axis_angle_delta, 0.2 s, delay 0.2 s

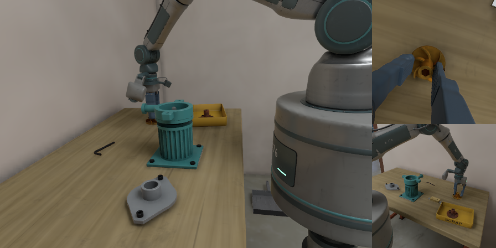R 537 -438 832, 0 0 -100, 19 98 0, 37. Camera 387 555 1121, 1 -95 -32, -100 0 -5

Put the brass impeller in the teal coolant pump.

position: 0.0 -0.3 -0.2; rotation: -0.47 -0.88 -0.06 0.2; gripper: 0.0
